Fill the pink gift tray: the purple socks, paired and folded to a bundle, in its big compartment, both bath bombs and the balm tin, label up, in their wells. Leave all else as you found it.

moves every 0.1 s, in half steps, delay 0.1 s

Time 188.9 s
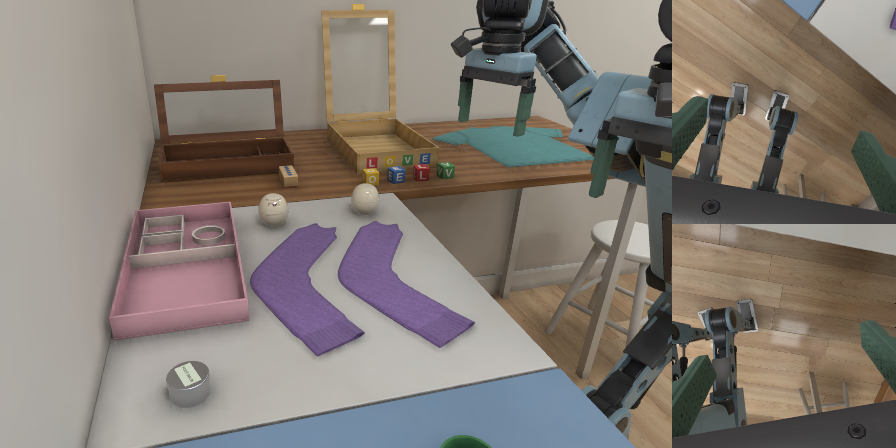C526 R568557471500600500440500580110e603519537 L589559381500600500439500579110e644522330

hold
B502499496
B507496486
B514491473
B520486459
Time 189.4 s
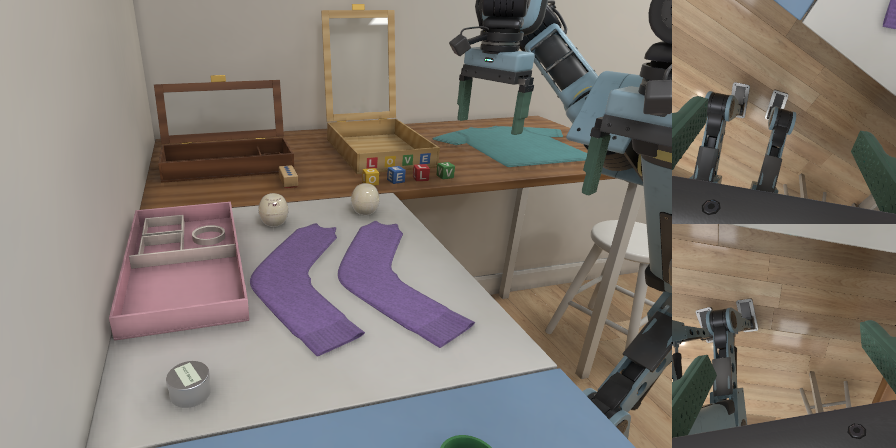C526 R567557474499600500442500582110e604519538 L586558383499600500441500581110e641522330

B526483448
B530480439
B533477432
B535475428
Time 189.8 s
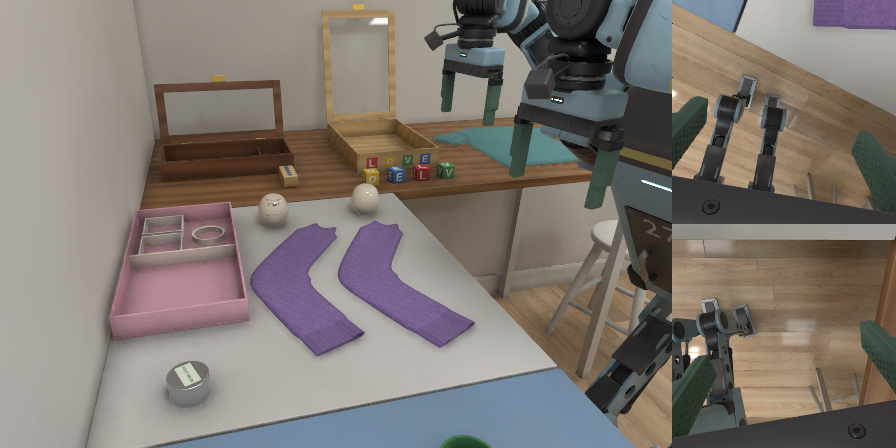C526 R561557492500600500457500590110e607519549 L564559400499600500456500590110e613522337

B536475427
B535476428
B532477431
B529479438
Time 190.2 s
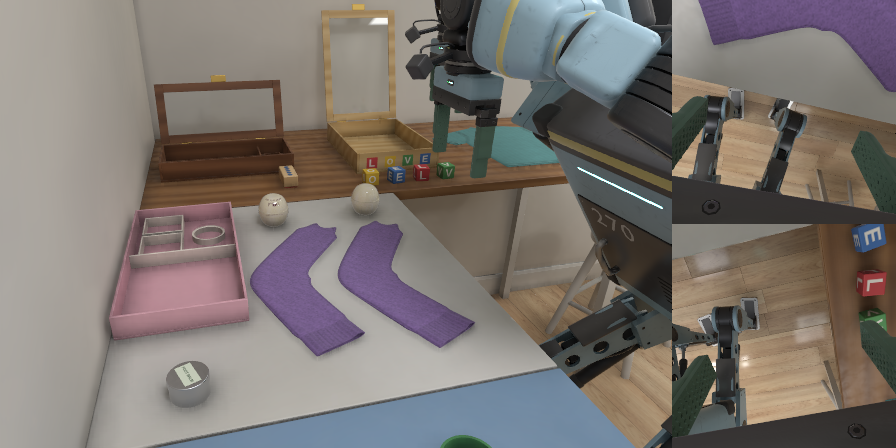C526 R557557518500600500478500597110e616519563 L540559427500600500477500597110e574522356

B525483448
B520487459
B514491471
B508495485
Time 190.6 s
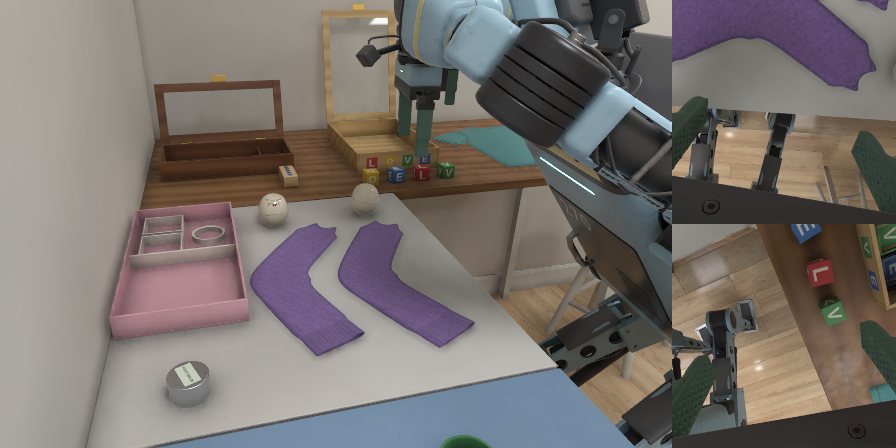C526 R559557536500600500492500600110e624519572 L528559449500600500492500600110e549522375

hold
hold
hold
hold
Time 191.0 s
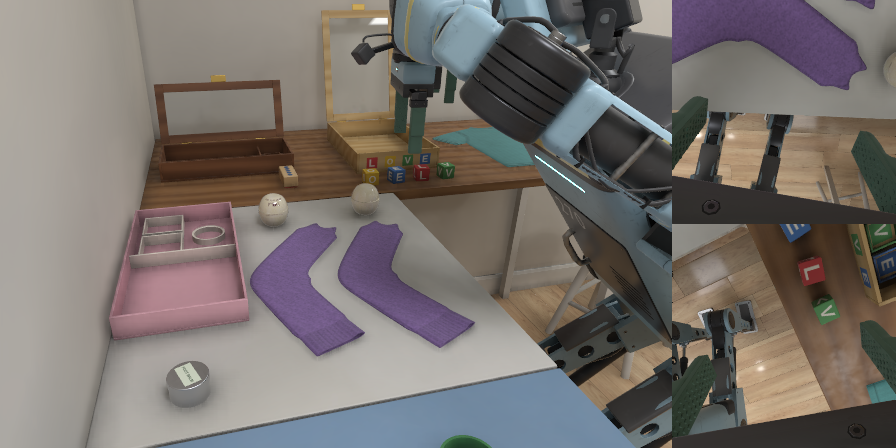C526 R559557537500600500494500600110e625519574 L528559451500600500493500600110e545522378

hold
hold
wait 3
R498502501498502501500
R495504503493504502500
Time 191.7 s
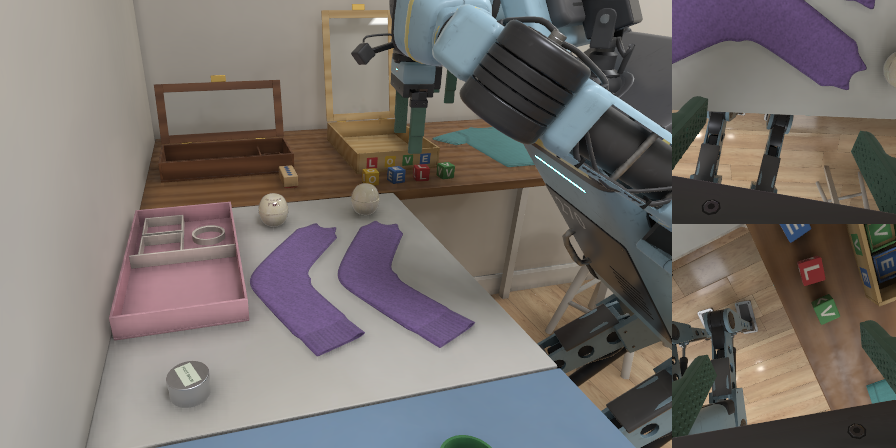C526 R559557538500600500494500600110e625519574 L527559451500600500493500600110e545522378

R492504506489506501500e496524515
R490506507487508501500e490532520
R486508506483510501500e490538522
R482510505480510503500e489544524
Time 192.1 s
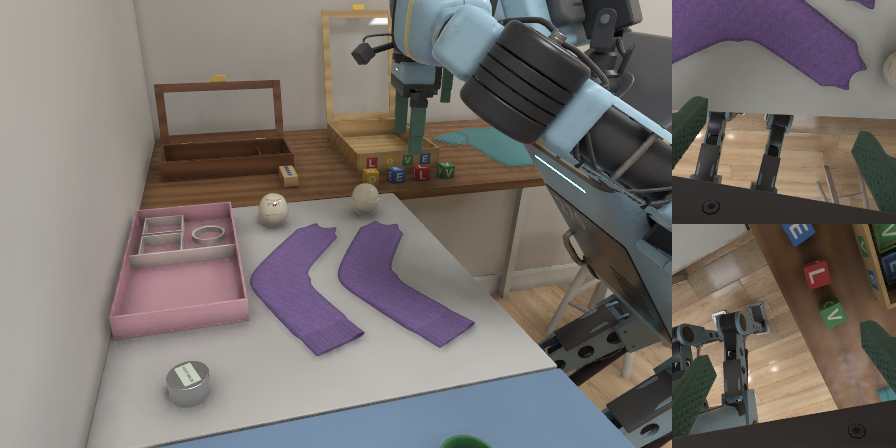C526 R557559539498600491499509600110e624525578 L527559451500600500493500600110e545522378

R478514504479510502500e484550527
R476516504475510499500e476556526
R471518500474512497500e469562527
R466520496474510497500e462566524
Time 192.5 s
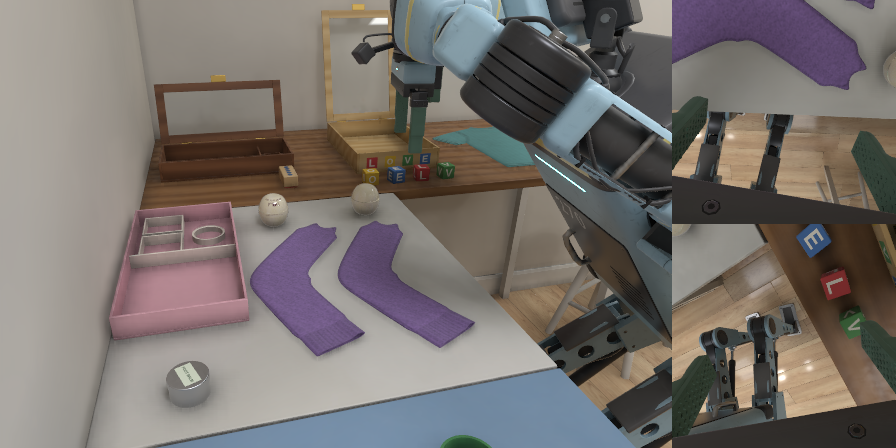C526 R552562540496596474507526596110e619538584 L527559451500600500493500600110e545522378

R461522491474510497500e455566520
R457524483473508492500e448564516
R453524476474506490500e437562511
R451522469476504489500e427562506
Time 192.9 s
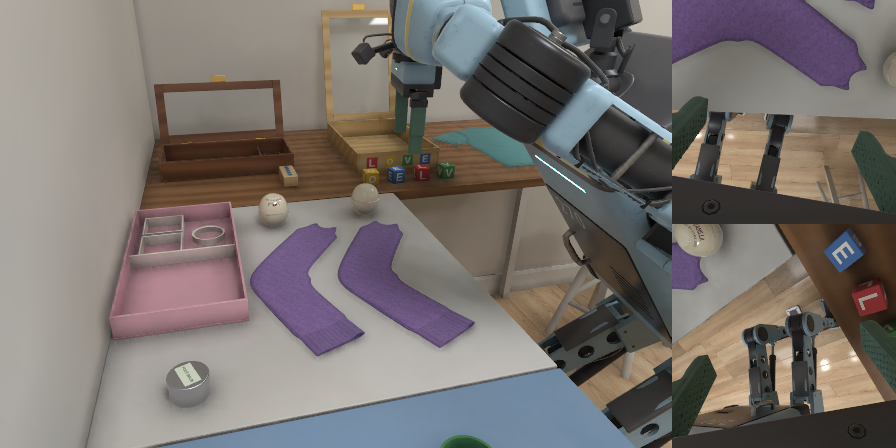C526 R543567537498589455515545588110e607552587 L527559451500600500493500600110e545522378

R448520458479502488500
R446520449481500486500
R444518440484498485500e409540482 Le501500498
R447514433488496482500e409526476
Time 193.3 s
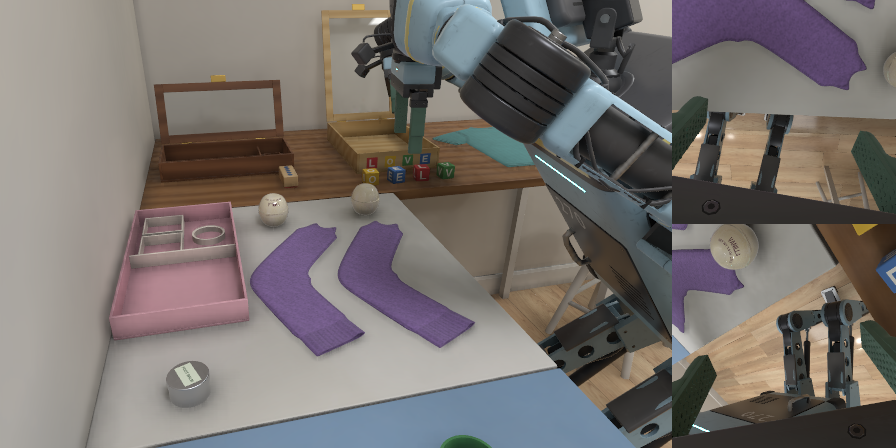C526 R533571529505582442521556581110e594561586 L527559451500600500493500600110e545522378

R449508425494494484500e404514466
R452508420498494485500e402510457
R453508416504496485500e407496453
R451514415512498489500e413486448
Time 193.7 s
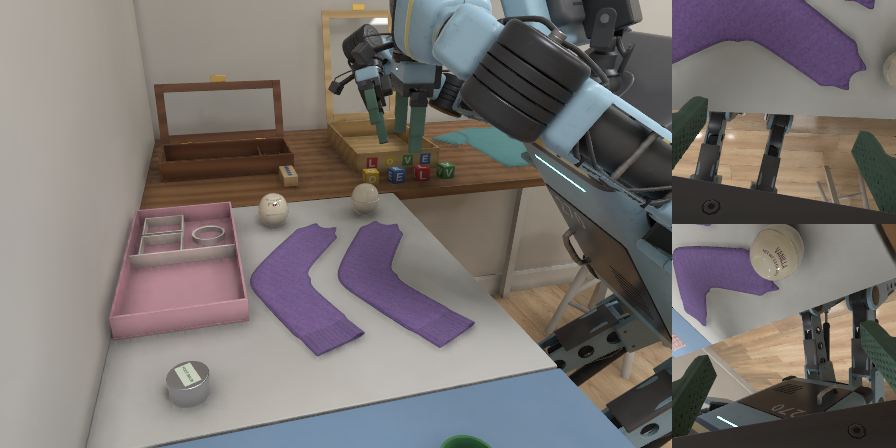C526 R520574511519577439525556579110e567565576 L527559451500600500493500600110e545522378

R447520416519500493500e415476440
R448526421524502496500e421470436
R451526425527504499500e435460438
R455522433530506504500e442460435
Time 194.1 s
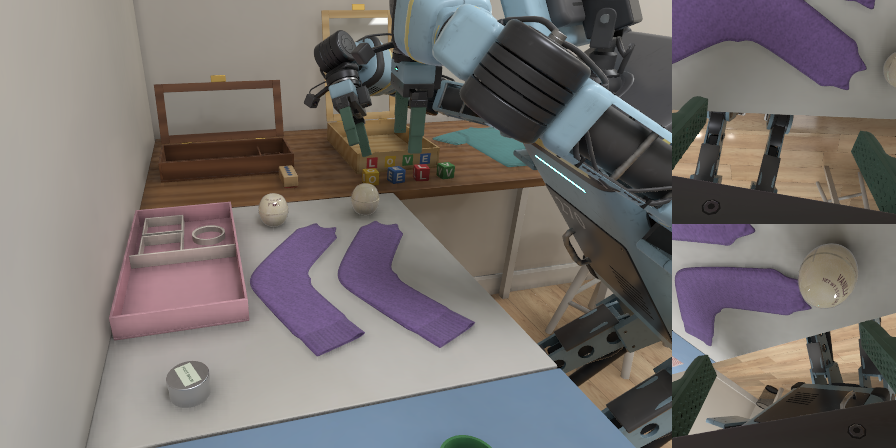C526 R510577495524583449528544585110e553561566 L527559451500600500493500600110e545522378

R459518438529506508500e450454436
R464518446529506508500e457454438
R465514455530508511500e466454438
R467510462528508512500e473458442
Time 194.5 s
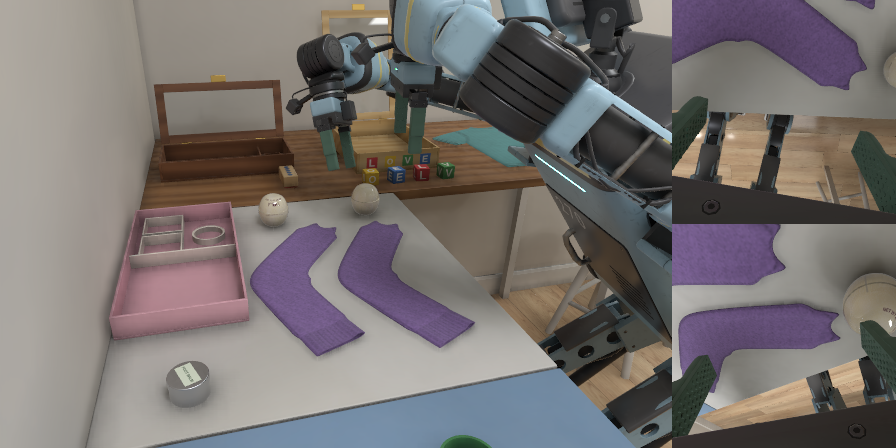C526 R500582480518594471531522592110e540549548 L527559451500600500493500600110e545522378

R470504468525506513500e481458449
R474504476523506513500e485464452
R476502483521506514500e491466460
R477498485517506513500e493470465
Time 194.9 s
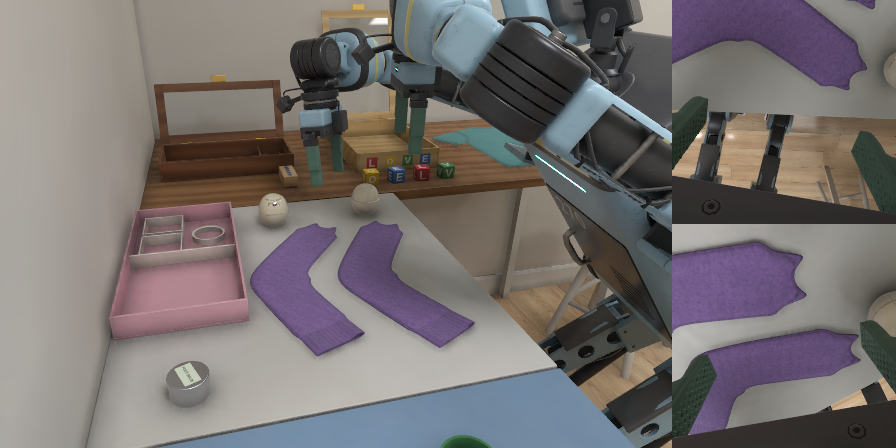C526 R493583473508599489535507594110e536540538 L527559451500600500493500600110e545522378

R482496489514504510500e496478472
R488498492510502507500e498482479
R491500495507502504500e500486485
R494500498503502503500
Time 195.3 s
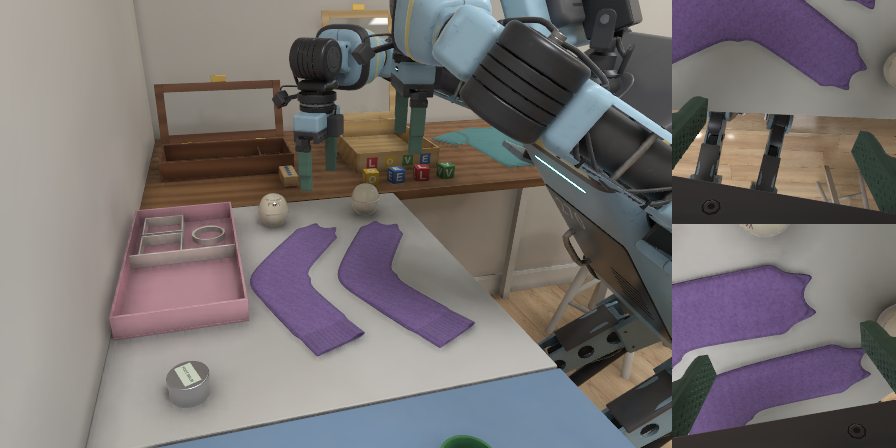C526 R490583471501600498537501593110e535537533 L527559451500600500493500600110e545522378

hold
hold
R500520500500500500460 L497506480500496500460
R500540500500500500460 L496514457500492500460
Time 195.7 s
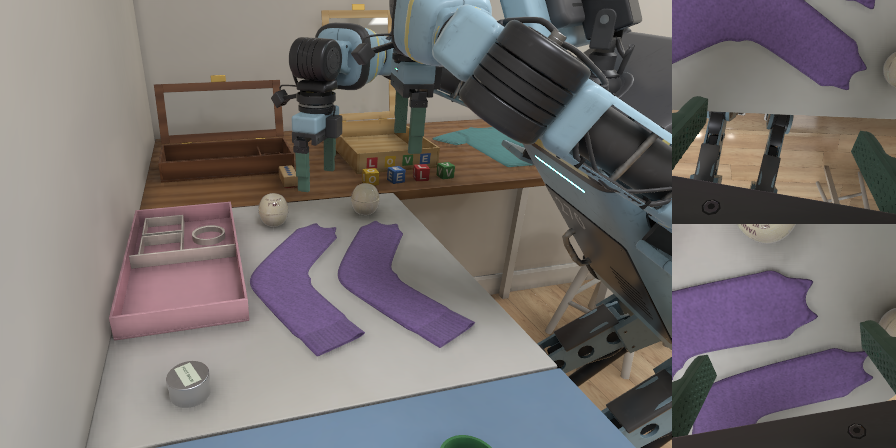C526 R489583471500600500538500593109e535536532 L527559450500600500493500600108e545522376

R500546500500500500460 L491524431500486500460
R502540499500498500460 L487532413500482500460
R502524499500498500471 L483536408500480500472e506522412
L474538409500480500500e511522418
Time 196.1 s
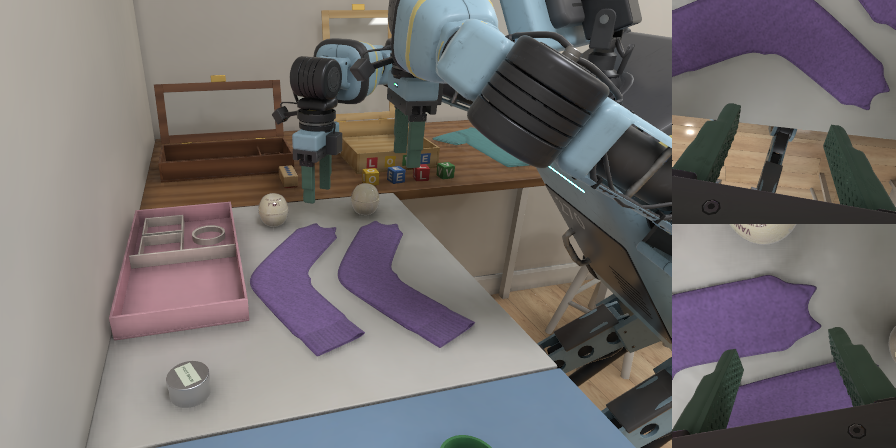C526 R489592471500600500537500593052e534540533 L525565434499600500481500598050e545526359

L463544412501480498500e511530424
L454548420501480498500e509532438
L446548426498480499500
L441548429498480499500
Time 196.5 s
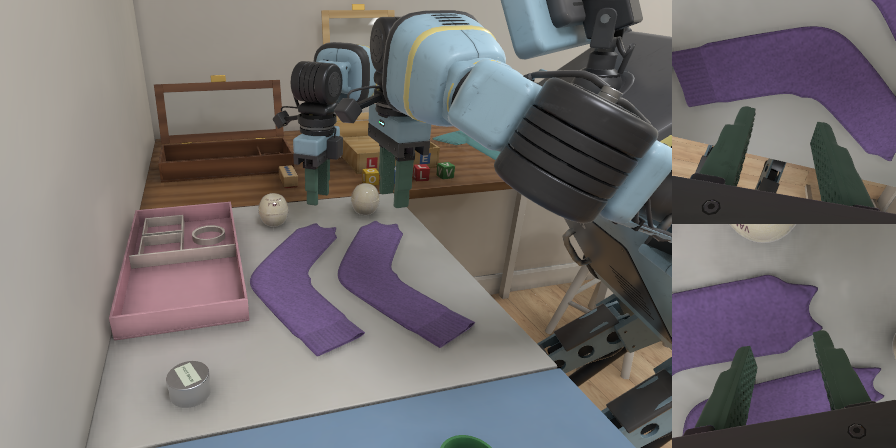C526 R489593471500600500537500593044e534540533 L518573418500600501468499595044e547531348

L439550430500480500500
L438550432499482502500
L440548435499482502500
L445546438500482500500
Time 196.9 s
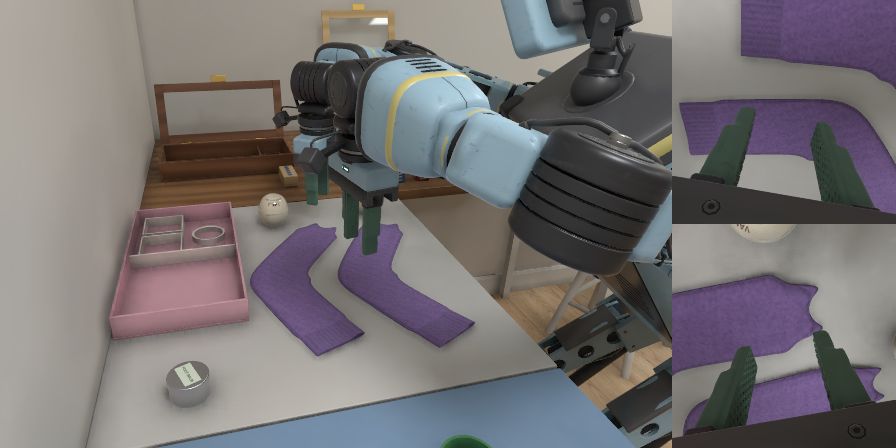C526 R489593471500600500537500593044e534540533 L503586401500600500453500588044e548541338

L456536450500486500500
L472524467500492500500
L486512484499496502500
hold
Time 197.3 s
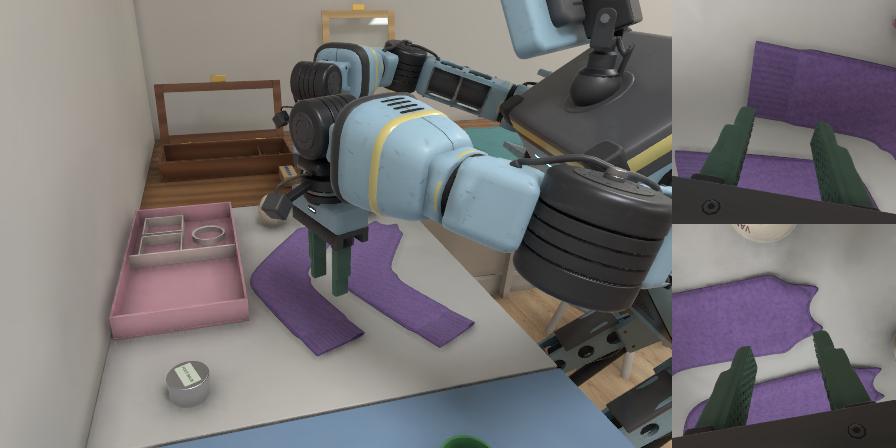C526 R489593471500600500537500593044e534540533 L495593391500600500445500584044e548545336

hold
hold
R500504500 L500502500
R501518502 L502516499
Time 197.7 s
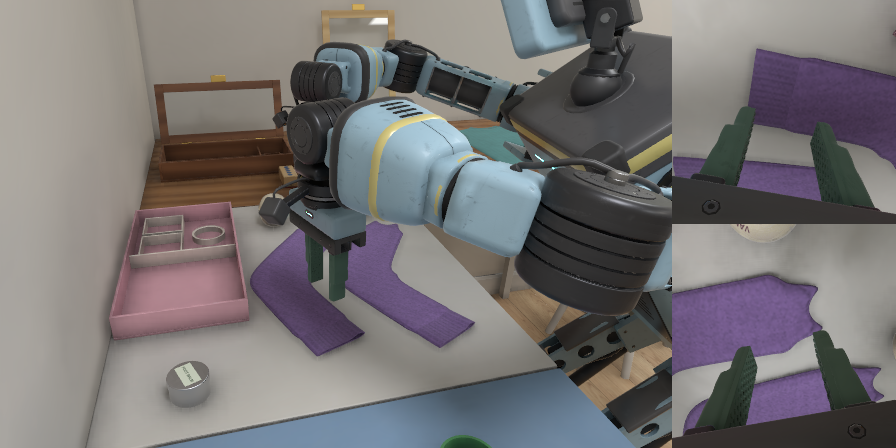C526 R489593471500600500537500593044e534540533 L494593391500600500445500584044e548545336

R503534503500502500500 L505532497
R505552504 L505550495
R506562502 L505560495
R504558501 L505558495
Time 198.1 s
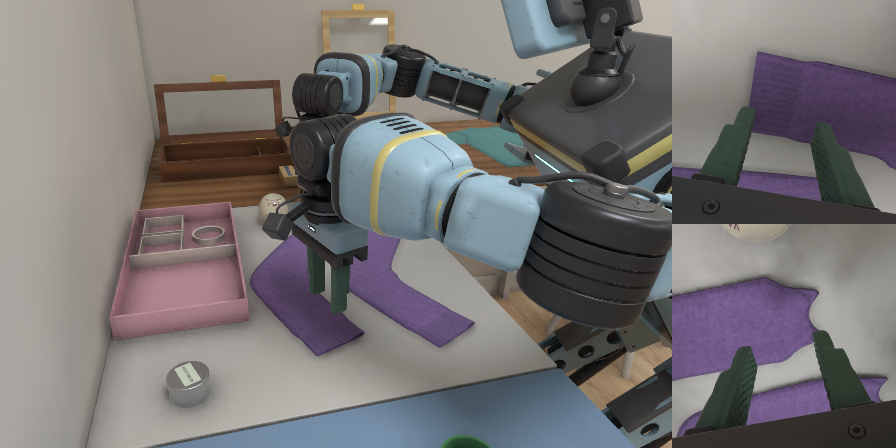C526 R490600472500600500538500593044e534544535 L495599390500600500445500584044e549548335

R502550501 L503550497
R502542501 L500540500
R502534501 L502534501
R500522500 L502522501
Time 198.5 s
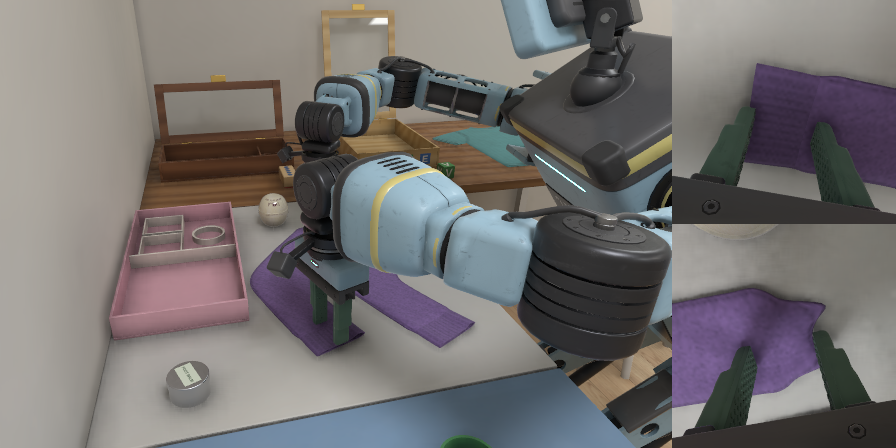C526 R490611472500600500538500593044e533550536 L496611389500600500445500584044e548554333

R499518502 L500518500499500498500
R501512502 L500514500
R502510501 L500510500
hold
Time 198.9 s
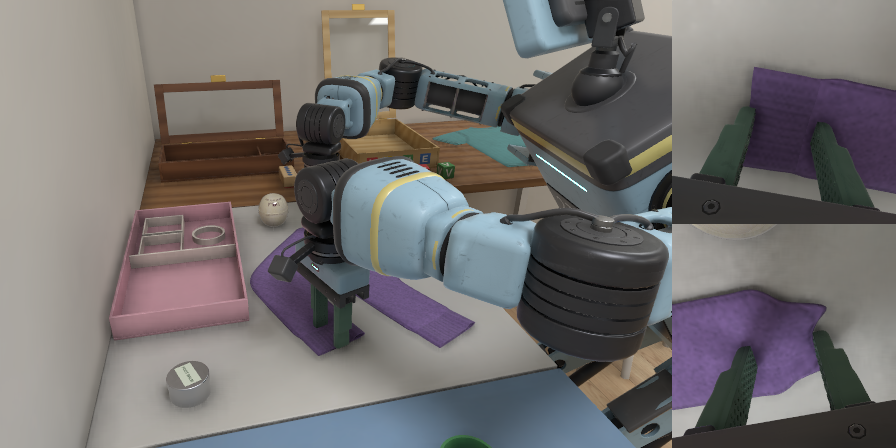C526 R490611472499600500538501593044e533550536 L496611389500600499445500584043e548554334

hold
hold
R496510493501500498490 L495510509501500498490
R494510484501500498490 L489510516501500498490
R493510481501500498490 L488510519500500500490
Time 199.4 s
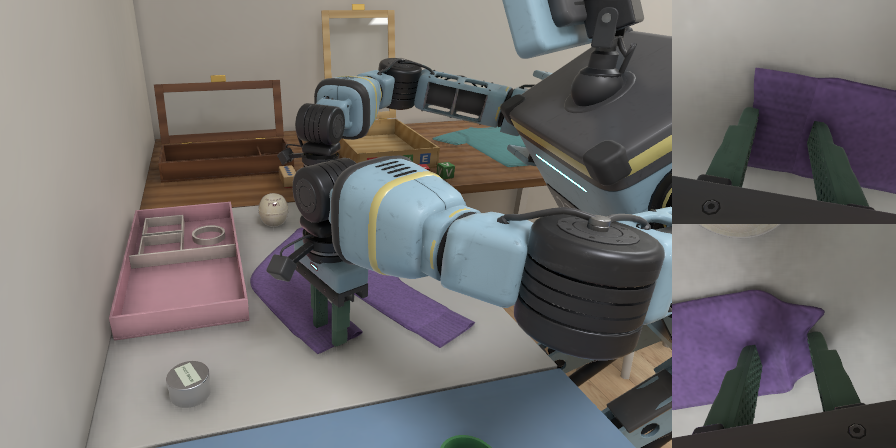C526 R490611470499600500538501593034e532550534 L495611391500600499445501583034e547554335

R492510483501500498490 L489510516500500500490
R495510488501500498490 L493510510501500498490
R497510495500500500490 L497510503501500498490
R500510500502500501492 L498510501500500500490
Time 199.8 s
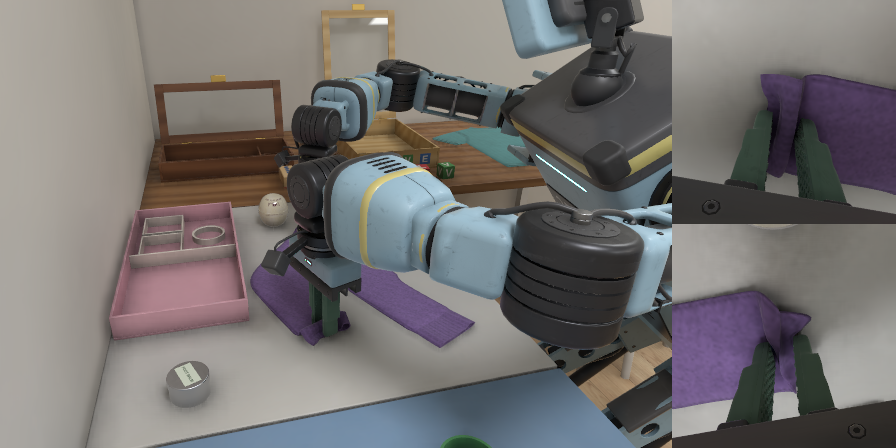C526 R489611467499600499538501593014e532551532 L494611393500600500445501583014e546554337

R499510502502500499493 L498510499500500500493
L500510500500500500495
hold
hold
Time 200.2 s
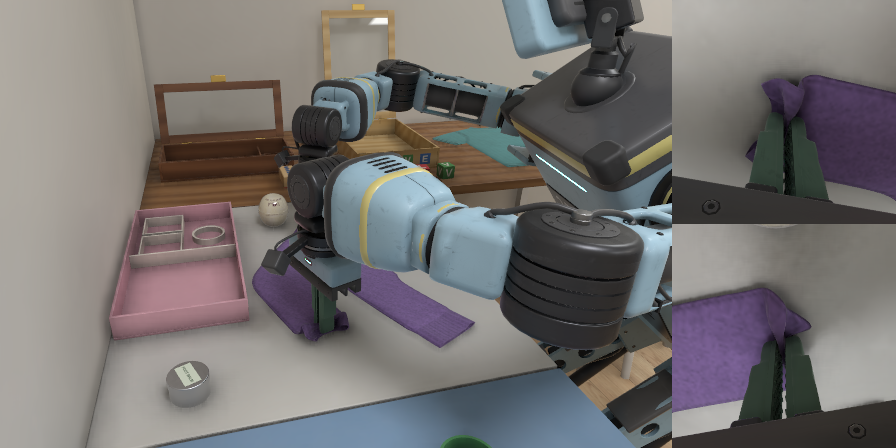C526 R489611467499600500538501593005e531550531 L494611393499600500445500583003e546554337

hold
R491488502 L492488498501500498500
R482464503 L482464497501500498490
R473436501501500498495 L471436498
R470418497e498462470 L470418497
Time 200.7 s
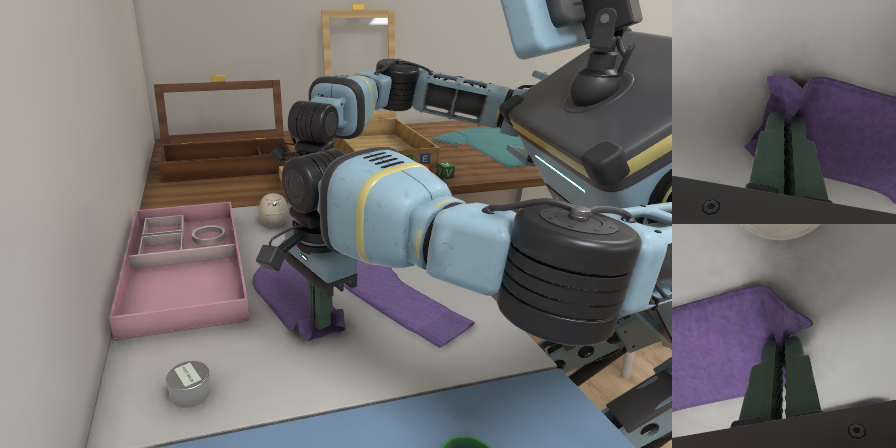C526 R487608468500600500538500593005e531549531 L492608393500600500445500583003e545553338

R466410496e500454465 L466408496
R468408497 L470408497
R496420499502496501500 L502420499500498500500
R529436500502494501500 L543434502500494500500
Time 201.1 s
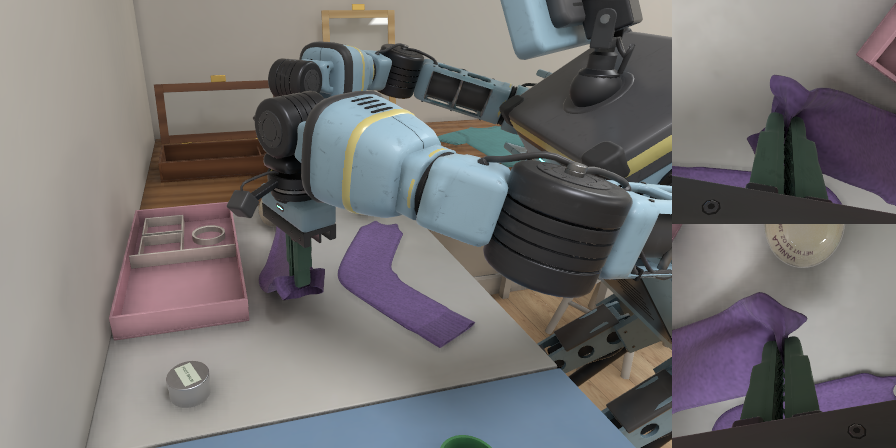C526 R480586467501600500537500593004e532539523 L485587392500600500444500583003e544543344

R560462503500492500500 L580462502500492500500e532474455
R578488504500490500500 L601488504500492500500e537484444
R582508503500490500500 L605508503501490498500e537498442
R576518503499492498500 L599520503501490498500e533502451
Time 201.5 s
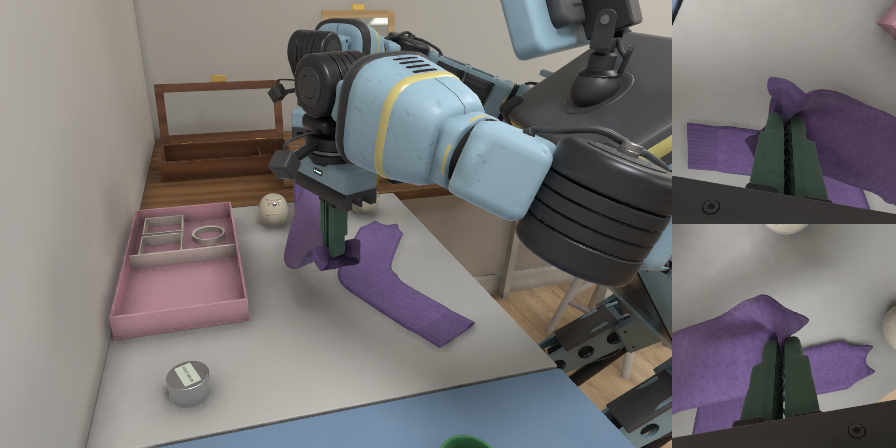C526 R494580467500600501531499595004e535536532 L503580393499600500440500580003e552539333

R560544503499494498500 L574546504
R546566505 L550566506
R548568507 L548568507
R554554509e510514530 L554556509
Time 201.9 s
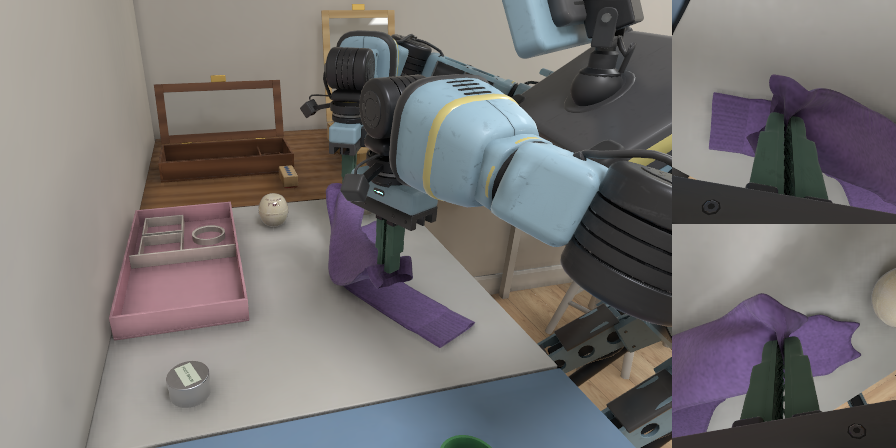C526 R506590468500600500528500596004e537541539 L518590394500600500437500578003e555544327

R555546510 L555548510
R551544510 L552546509
R541544510 L540544505e504512493
R532542505 L530542504
